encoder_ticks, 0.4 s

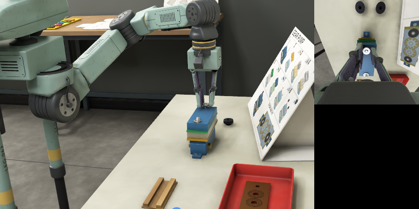R joints -73 114 72 105 62 99 52, 649 111 979, 0 0 -100, 100 1 0, 19. Torso joints 574. Base. Camera 920 -1076 1406, -31 89 -34, 95 31 -7
1212,3345,2869,3241,2752,3179,2640,19,574,0,0,2048

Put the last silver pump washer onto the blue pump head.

1211,3338,2877,3251,2760,3170,2637,9,574,0,0,2048
